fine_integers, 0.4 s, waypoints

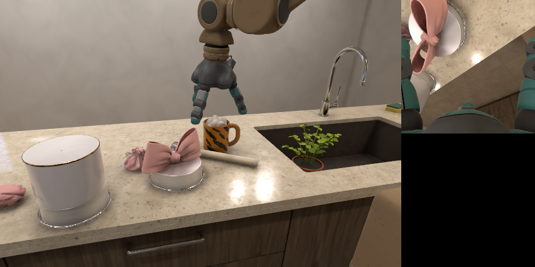R 382 -478 241, 3 -10 -99, -31 95 -10, 133, tips 0 -80 120, 70 40 120, -70 40 120. Camera 542 97 421, -20 -90 -39, -98 22 0
38215,-47831,24130,-4894,30844,-1621,13280,0,-8034,11959,6954,4015,11963,-6953,4014,11964

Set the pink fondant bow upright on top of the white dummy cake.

42705,-54028,20170,-6259,30437,-2168,13280,0,-8032,11960,6951,4013,11965,-6951,4013,11965
